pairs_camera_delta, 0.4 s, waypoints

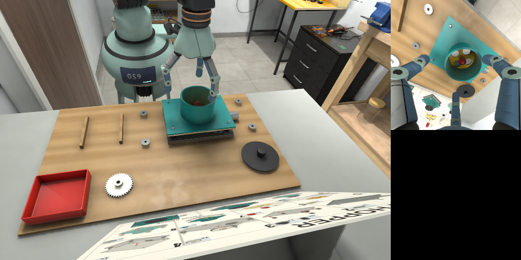R -6 -116 559, -5 71 70, 96 -15 22, 111, tips 0 -64 146, 55 32 146, -55 32 146. Base. Camera 470, 5 -70 -71

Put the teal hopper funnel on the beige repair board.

position x=+16 y=+3 z=+17 rotation rx=-0.1 ry=+2.3 rz=+1.6 grip=+1 thumb thumb_x=+0 thumb_y=+0 thumb_z=+0 index index_x=+0 index_y=+0 index_z=+0 middle middle_x=+0 middle_y=+0 middle_z=+0 | base forward=+0 left=+0 turn_left=+0.0
